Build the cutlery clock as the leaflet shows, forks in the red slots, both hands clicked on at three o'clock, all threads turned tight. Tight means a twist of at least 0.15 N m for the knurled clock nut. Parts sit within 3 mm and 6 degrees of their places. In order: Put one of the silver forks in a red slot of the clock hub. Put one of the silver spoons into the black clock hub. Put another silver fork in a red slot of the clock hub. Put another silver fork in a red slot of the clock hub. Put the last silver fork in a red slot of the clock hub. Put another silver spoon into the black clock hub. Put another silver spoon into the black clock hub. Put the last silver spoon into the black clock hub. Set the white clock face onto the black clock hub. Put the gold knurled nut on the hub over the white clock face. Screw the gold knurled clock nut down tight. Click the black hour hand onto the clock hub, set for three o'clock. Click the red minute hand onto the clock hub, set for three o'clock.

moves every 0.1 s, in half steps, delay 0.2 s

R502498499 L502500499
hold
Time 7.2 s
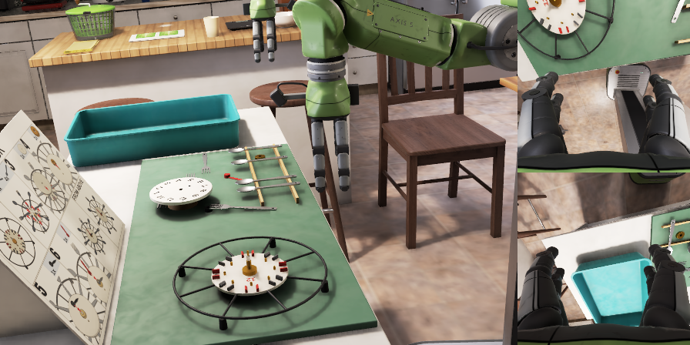C522 R501580675500600500493500400126t518426647i518574647m482574647r482426647e562532631 L524593488500600500507500600126t518574647i518426647m482426647r482574647e598549502

Re498498501 Le496512500
hold
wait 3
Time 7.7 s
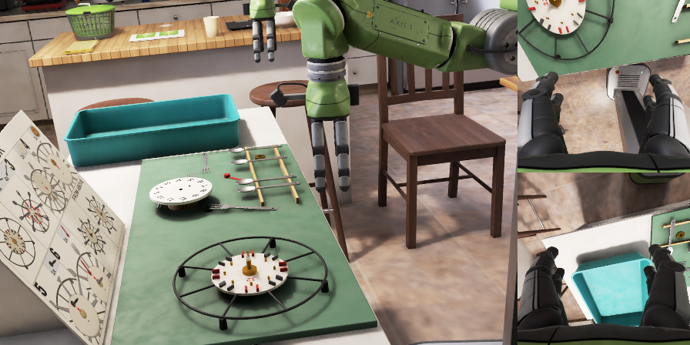C522 R501580675500600500493500400126t518426647i518574647m482574647r482426647e562532631 L524594489500600500507500600126t518574647i518426647m482426647r482574647e598550502

B501499499
B505491494
B512478484
B519464474
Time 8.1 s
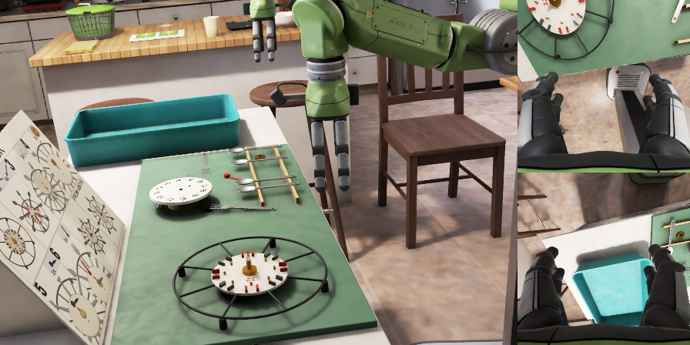C522 R501579676500600500492500400126t518426647i518574647m482574647r482426647e562532632 L524594489500600500508500600126t518574647i518426647m482426647r482574647e597550503

B525453467
B527449464
B526450465
B522458469
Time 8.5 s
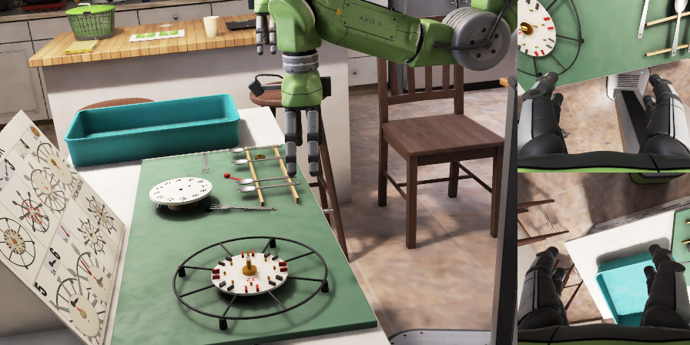C522 R504579704500600500484500401126t518426647i518574647m482574647r482426647e562532655 L511594517500600500516500599126t518574647i518426647m482426647r482574647e586550523

B516470478
B508486489
hold
hold
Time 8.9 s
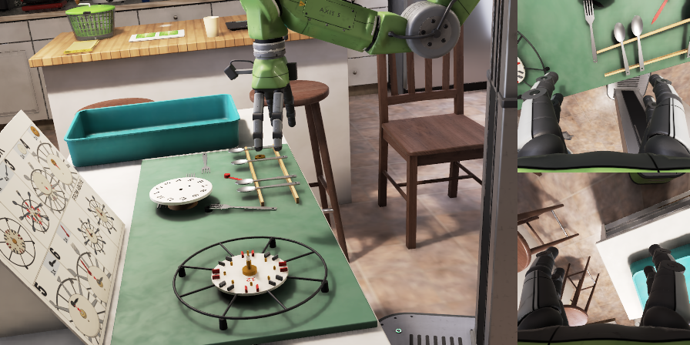C522 R509581728500600499477499403126t518426647i518574647m482574647r482426647e563532672 L503593540500600499523501597126t518574647i518426647m482426647r482574647e578550540

hold
hold
hold
hold
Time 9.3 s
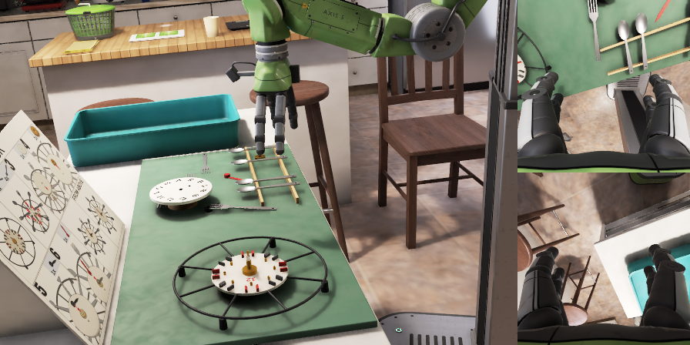C522 R509579723500600500477500403126t518426647i518574647m482574647r482426647e563532672 L504594536500600500522500597126t518574647i518426647m482426647r482574647e578550539

hold
hold
hold
hold
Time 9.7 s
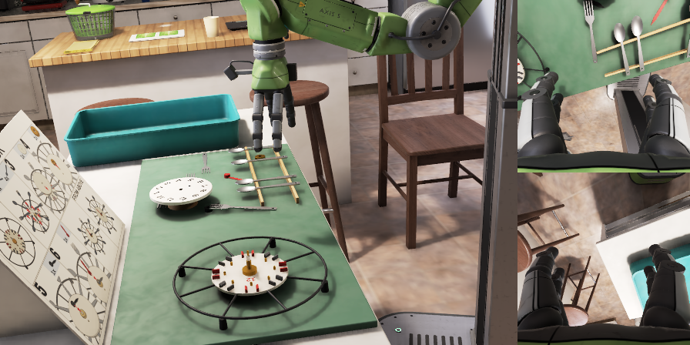C522 R509580726500600499477500403126t518426647i518574647m482574647r482426647e563532672 L503593538500600499523500597126t518574647i518426647m482426647r482574647e578550539

hold
hold
hold
hold
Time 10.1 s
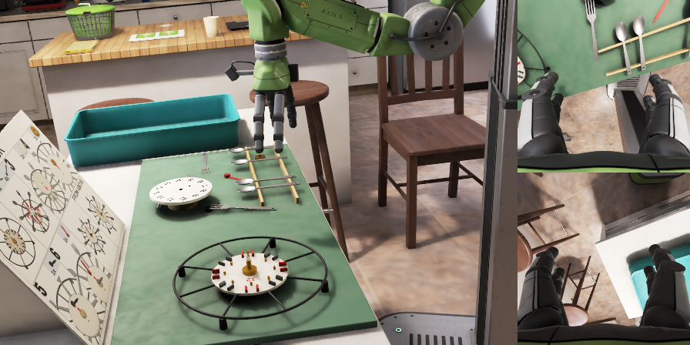C522 R509579725500600500477500403126t518426647i518574647m482574647r482426647e563532672 L503594537500600500522500597126t518574647i518426647m482426647r482574647e578550539

hold
hold
hold
hold
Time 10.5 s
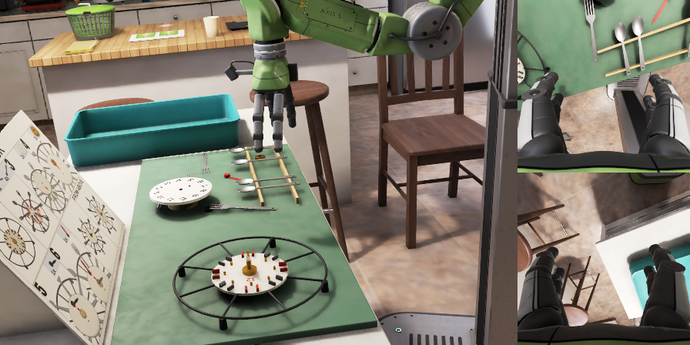C522 R509580725500600500477500403126t518426647i518574647m482574647r482426647e563532672 L503593538500600500523500597126t518574647i518426647m482426647r482574647e578550539

hold
R502486499 L500486500t500495500i500505500m500505500r500495500
R502468499 L498468505500502500500t500490500i500510500m500510500r500490500
R502440499 L490444519500510500500t500488500i500512500m500512500r500488500
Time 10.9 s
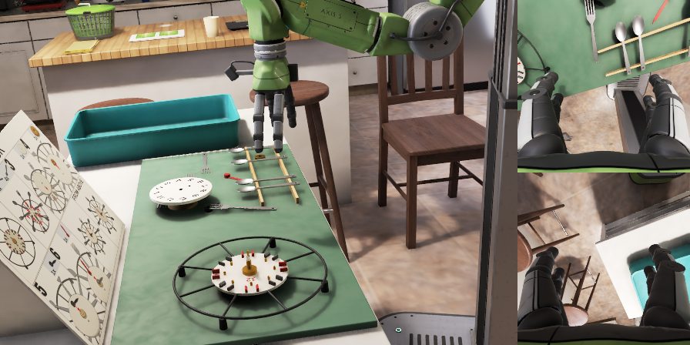C522 R509579725500600500477500403126t518426647i518574647m482574647r482426647e563532672 L503593537500600500523500597126t518573647i518427647m482427647r482573647e578550539

R504420498e496474505 L478430539500520500500t500490500i500511500m500511500r500489500e461470503
R503410496e492488506 L458432567500534500500t500493500i500511500m500511500r500489500e443462507
R501418497 L444448591500546500500t500495500i500511500m500511500r500489500
R497438499 L434466607502554499500t500495500i500511500m500511500r500489500
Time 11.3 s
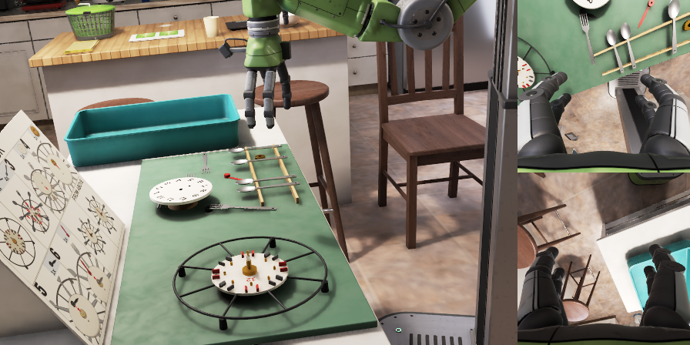C522 R510565725500600500477500403126t518426647i518574647m482574647r482426647e561527674 L498580545500600499535501593101t518559647i518442647m482442647r482558647e571544540

R500462500 L429482614503556501500t500494500i500511499m500511499r500489499
R502482499 L427492615503558501500t500493500i500511495m500511495r500489495
L430496616501558502500t500492500i500512490m500512490r500488490
L432498615501558502500t500491498i500513485m500513485r500487485
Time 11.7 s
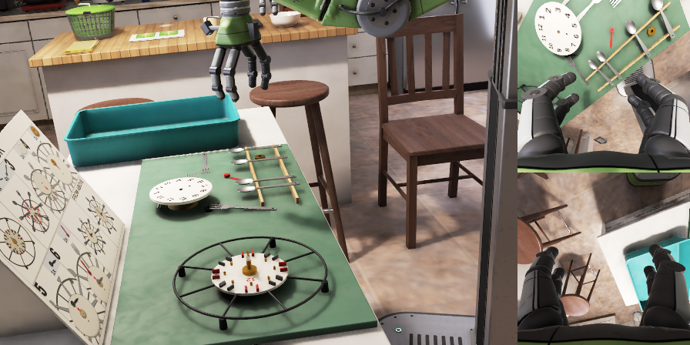C522 R509556725500600500477500403126t518426647i518574647m482574647r482426647e560521675 L484576568501600499569500573080t518552647i518456645m482456645r482544645e553538547

L430500616504558503500t500491495i500511489m500511489r500489489
L429504614504558503500t500491491i500510493m500510493r500490493
L432508608504554503500t500491489i500510498m500510498r500490498
L442516592501548502500t500489488i500511499m500511499r500493499
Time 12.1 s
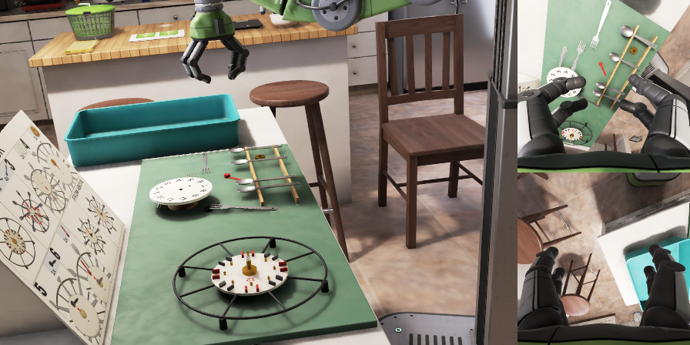C522 R509556726500600500477500403126t518426647i518574647m482574647r482426647e560521675 L469576592501600499592500540053t518540642i518471631m482471631r482529631e536536560

L454522572502538504500t500490493i500505500m500505500r500495500
L471524544504524503500t500492496i500505500m500505500r500495500
L485522519504512503500t500494499i500502500m500502500
L496514502t500495500
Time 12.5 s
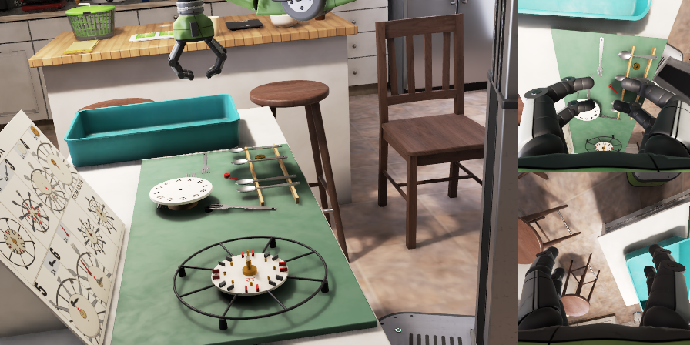C522 R509556726500600500477500403126t518426647i518574647m482574647r482426647e561521675 L459580609501600499599499513032t518528631i518480631m482480631r482521631e525532570

Lt500493500
L503498496501500502500t500496499i500504498m500504498r500496498
Lt500498500i500501500m500501500r500499500
Lt500499499i500502499m500502499r500498499
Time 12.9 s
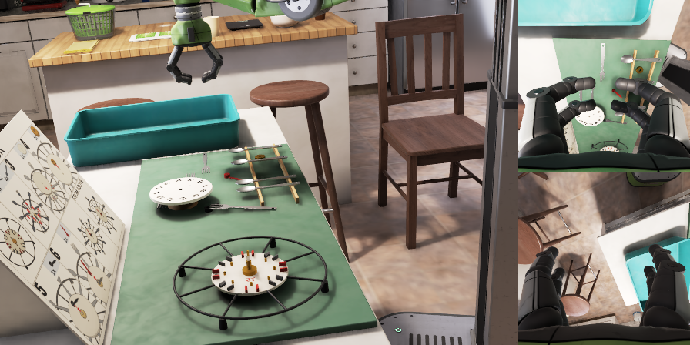C522 R509556725500600500477500403126t518426647i518574647m482574647r482426647e561521675 L459582609500600500599500511022t518520630i518482630m482482630r482518630e525532570

L501500497t500496499i500506498m500506498r500494498
R503496496 Lt500498501i500499501m500499501r500501501
Lt500499501
R503496494 Lt500501501
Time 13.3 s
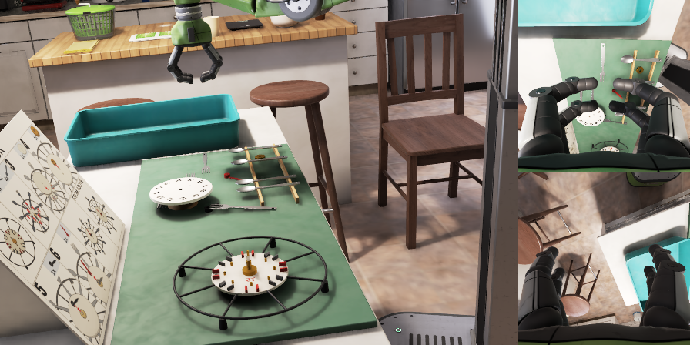C522 R509556726500600500477500403126t518426647i518574647m482574647r482426647e561520675 L459582609500600500599500511015t518517630i518486629m482486629r482514629e525532570

hold
Li500499500m500499500r500501500
hold
R502500499 L502502499
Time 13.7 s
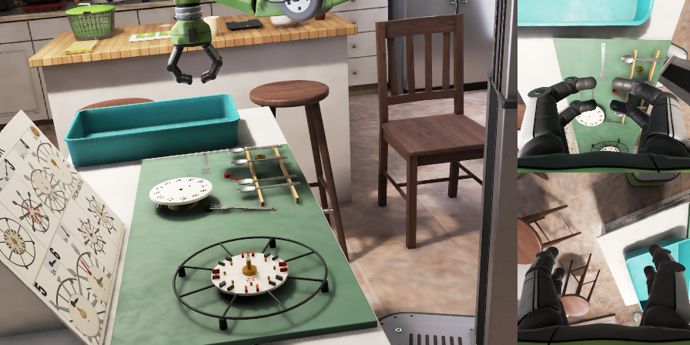C522 R509555725500600500477500403126t518426647i518574647m482574647r482426647e561520674 L459582609500600500599500511020t518518631i518482631m482482631r482518631e525532570

R504510498e496510502 L504510498e496510502
R503522496e498522501 L503522496e496524502
R503536496e498536501 L503536496e498536501
R501544497e496546502 L501546497e498540501
R501550497e496552502 L501552497e498544501
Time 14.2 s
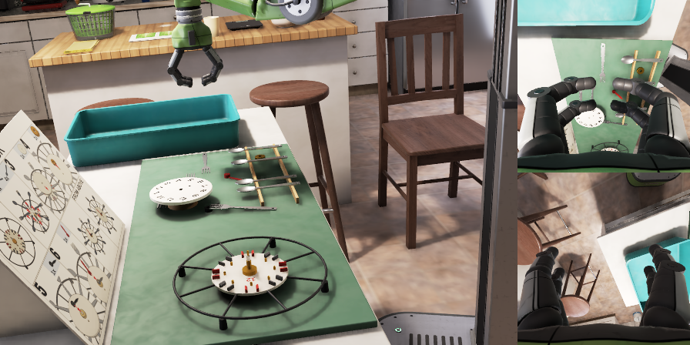C522 R509559725500600500477500403126t518426647i518574647m482574647r482426647e561525674 L459586609500600500599500511020t518519631i518482631m482482631r482518631e525537570

R503548496e496552502 L501550497e498546501
R503546496e496550502 L503546496e498546501
R503544496e496546502 L503544496e498546501
R503542496e496544502 L504542498e496544502
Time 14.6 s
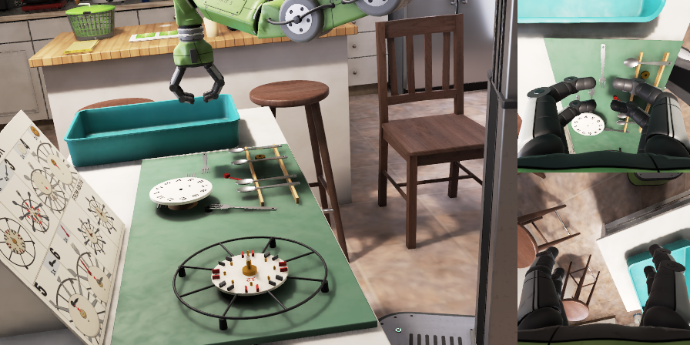C522 R509570725500600500477500403126t518426647i518574647m482574647r482426647e561535674 L459596609500600500599500511020t518519631i518482631m482482631r482518631e525547570

R503540496e496544502 L503542496e496542502
R503542496e496544502 L501542497e496542502
R501542497e496544502 L501544497e496544502
R501542497e496546502 L502544499e496544502
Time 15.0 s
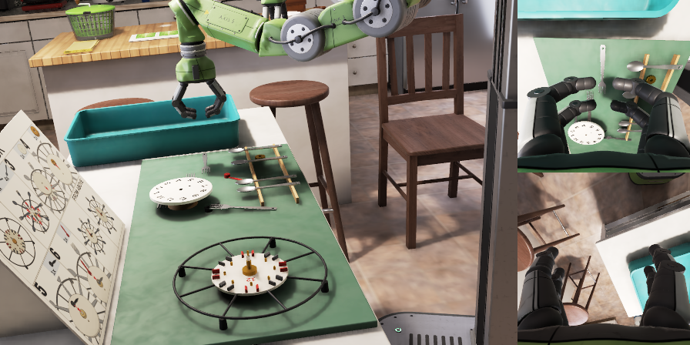C522 R509579725500600500477500403126t518426647i518574647m482574647r482426647e561544674 L459605609500600500599500511020t518519631i518482631m482482631r482518631e525556570

R502542499e496546502 L504544498e498544501
R504542498e496546502 L503542496e498542501
R503540496e496544502 L503540496e498542501
R503532496e496536502 L501532497e496538502
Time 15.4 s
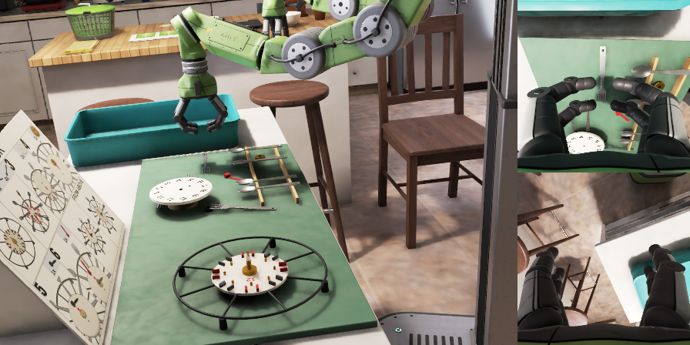C522 R509588725500600500477500403126t518426647i518574647m482574647r482426647e561554674 L459615609500600500599500511020t518519631i518482631m482482631r482518631e525565570

R501520497e496522502 L502520499e496528502
Re495512503
hold
L503498496
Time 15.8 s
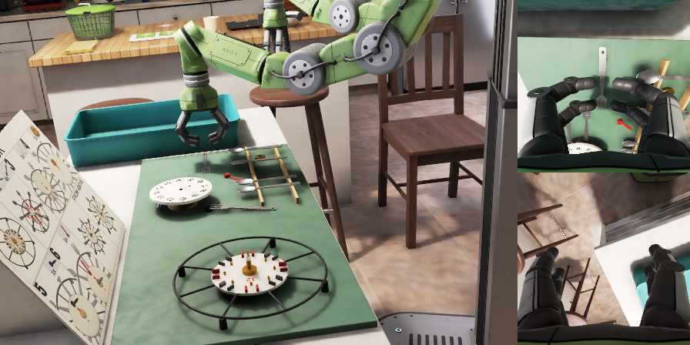C522 R509594725500600500477500403126t518426647i518574647m482574647r482426647e561559675 L459621609500600500599500511020t518519631i518482631m482482631r482518631e525572570

hold
hold
R503498496 L499512494
L498528492
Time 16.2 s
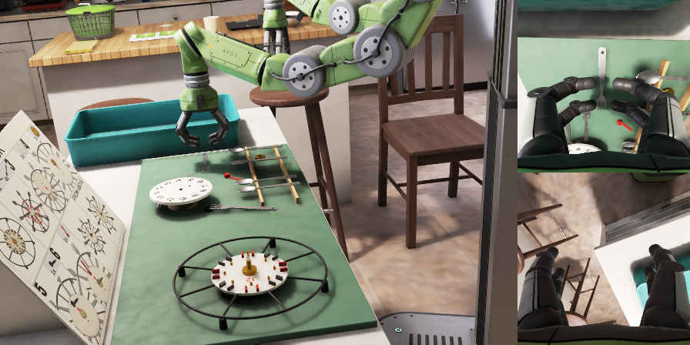C522 R509594725500600500477500403126t518426647i518574647m482574647r482426647e561559675 L459621609500600500599500511020t518519631i518482631m482482631r482518631e525572570

L498544492
L499552494
L502544495
L503530496
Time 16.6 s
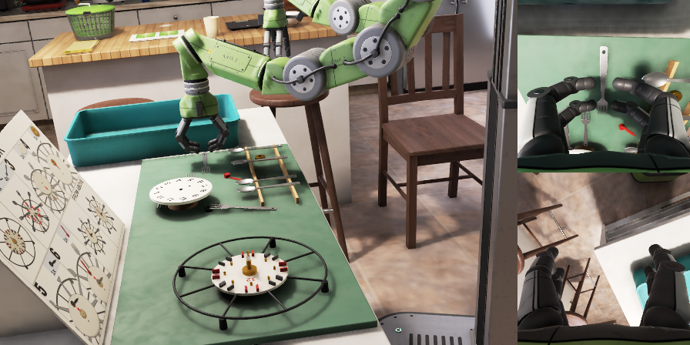C522 R509594725500600500477500403126t518426647i518574647m482574647r482426647e561559675 L458627608500600500599500511020t518519631i518482631m482482631r482518631e525574570

hold
L503504496
hold
hold
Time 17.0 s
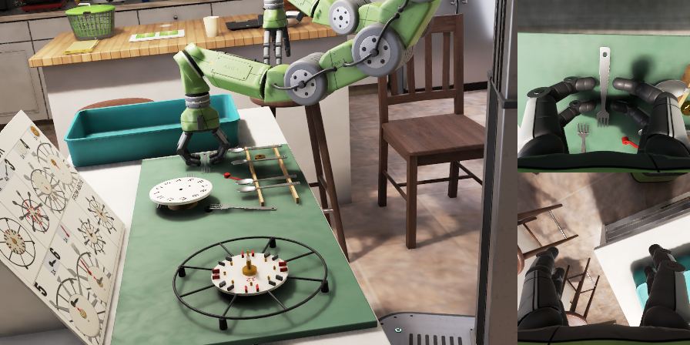C522 R509594725500600500477500403126t518426647i518574647m482574647r482426647e561559675 L458633608500600500599500511020t518518631i518482631m482482631r482518631e525575569

L501500497t500497500i500503500m500503500r500497500
Lt500494500i500505500m500505500r500495500
hold
Lt500496500i500505500m500505500r500495500
Lt500497500i500505500m500505500r500495500
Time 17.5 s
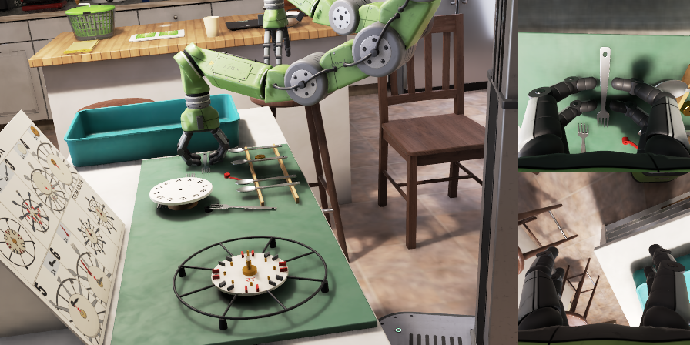C522 R509594725500600500477500403126t518426647i518574647m482574647r482426647e561559675 L458633608500600500599500511013t518515631i518485631m482485631r482515631e525575569

Lt500497500i500505500m500505500r500495500
Lt500497500i500505500m500505500r500495500
Lt500501500i500500499m500505500r500495500
Lm500505500r500499500
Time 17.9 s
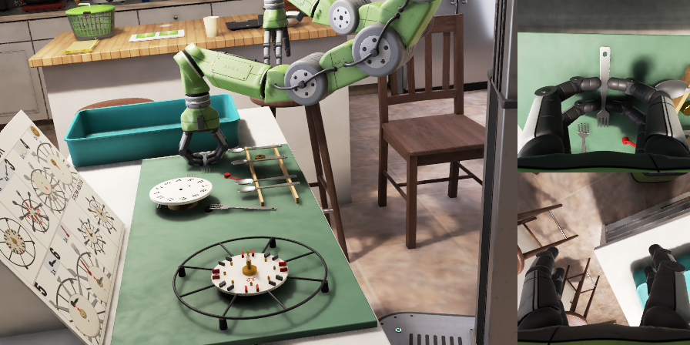C522 R509594725500600500477500403126t518426647i518574647m482574647r482426647e561559675 L458633608500600500599500511006t518511631i518489631m482490631r482510631e525575569

Lt500497498i500506497m500504497r500495497
Lt500496498i500507497m500506496r500494496
Lt500495497i500508496m500506495r500492495
Lm500507495
Lt500495497i500509495m500508495r500491495
L504502498500502500500t500494497i500510495m500509495
Li500511494m500510494r500490494
Lt500493496i500512493m500511493r500489493
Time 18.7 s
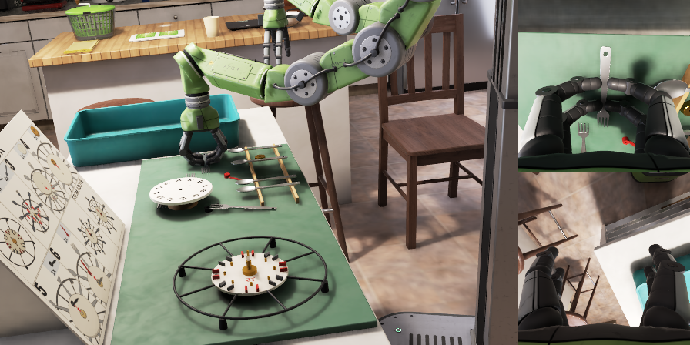C522 R509594725500600500477500403126t518426647i518574647m482574647r482426647e561559675 L458633608500600500599500511006t518511630i518490630m482492631r482509631e525575569

L504498498
L503488496t500492495i500514492m500512492r500487492
L503472494500498500500
L510450477500492500500
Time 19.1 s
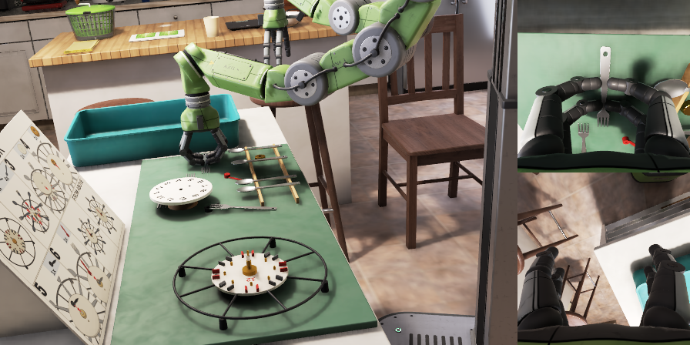C522 R509594725500600500477500403126t518426647i518574647m482574647r482426647e561559675 L458632608500600500599500511005t518511631i518490630m482492631r482509631e525575569

L519438454500486500500
L531444421500476500500
L539458394500468500500
L546474376499464498500
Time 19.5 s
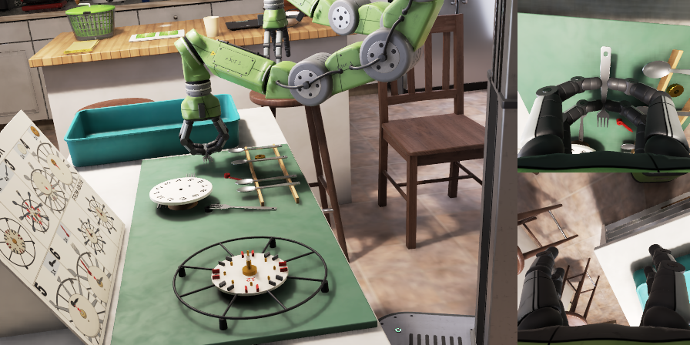C522 R509594725500600500477500403126t518426647i518574647m482574647r482426647e561559675 L461622600499600500598501520005t518511631i518490630m482492631r482509631e529576564

L548486373499462498500
L547494371499460498500
L548498373499460498500
L547500371499460498500
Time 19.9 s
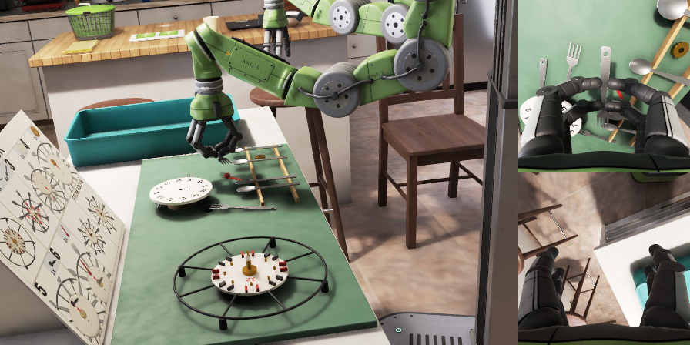C522 R509594725500600500477500403126t518426647i518574647m482574647r482426647e561559675 L470618575499600501589501545005t518511631i518490630m482492631r482509631e541579551

L549500370499460498500
L549500370499460498500
L548500373499460498500
L548502373499460498500
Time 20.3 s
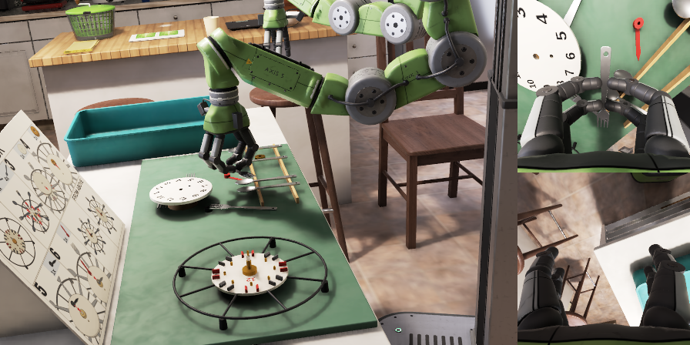C522 R509594725500600500477500403126t518426647i518574647m482574647r482426647e561559675 L480618549499600501573500568005t518511631i518490630m482492631r482509631e554580541

L548500373499460498500
L548500373499460498500
L549500370499460498500
L547500371497462499500i500514491m500511493r500488493
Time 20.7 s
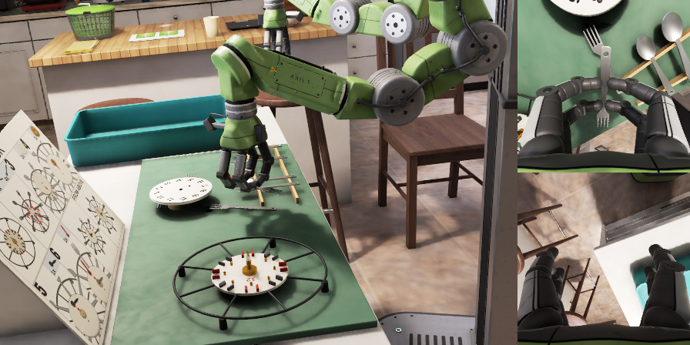C522 R509594725500600500477500403126t518426647i518574647m482574647r482426647e561559675 L490618523499600501552499586005t518511631i518490630m482492631r482509631e562579536

L547500371497462499500
L548502373497460499500
L548502373499460498500
L548506373499460498500e491488466
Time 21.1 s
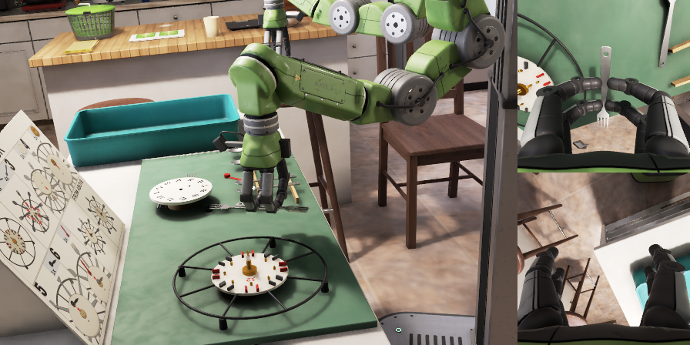C522 R509594725500600500477500403126t518426647i518574647m482574647r482426647e560559675 L499618498499600501526499596005t518511631i518490630m482492631r482509631e564579532

L547508378497462499500
L542516394497468499500
L532520415498474501500
L520522444498484501500
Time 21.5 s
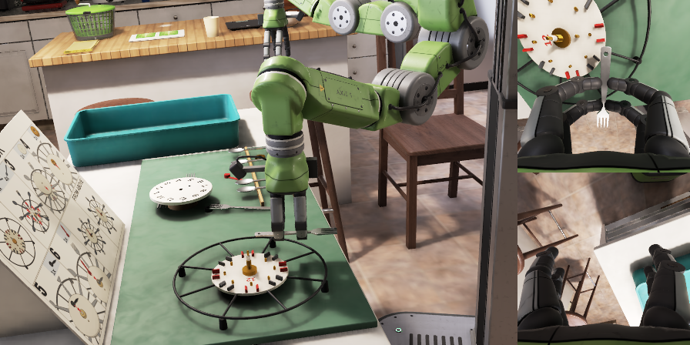C522 R509594725500600500477500403126t518426647i518574647m482574647r482426647e560559675 L508620474500600501501499600005t518511631i518490630m482492631r482509631e562577524

L513522468497490499500
L507516487
L504510495
hold
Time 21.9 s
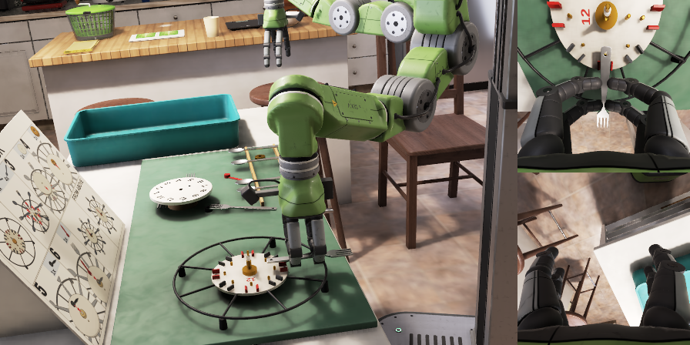C522 R509594725500600500477500403126t518426647i518574647m482574647r482426647e560559675 L511625466500600501492499600005t518511631i518490630m482492631r482509631e562579521

hold
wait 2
L504500503
L505502504498498501500
hold
